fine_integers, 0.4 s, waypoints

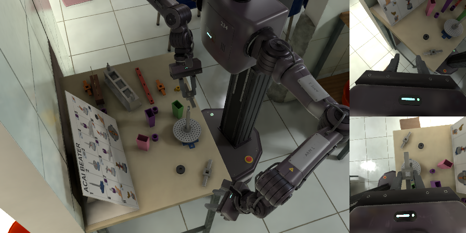R 310 87 235, 12 48 -87, 97 -24 0, 30. L 458 461 185, 30 -57 -77, -89 -46 0, 44. Base. Camera 775 733 1240, -30 -48 -83, -85 52 0
31006,8714,23523,-21750,-17016,-5822,2950,45830,46128,18490,22743,-13786,8275,4418,0,0,0

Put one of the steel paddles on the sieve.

32943,11585,22342,-21740,-17006,-5835,0,45895,46214,18412,22731,-13777,8270,4418,3,8,1
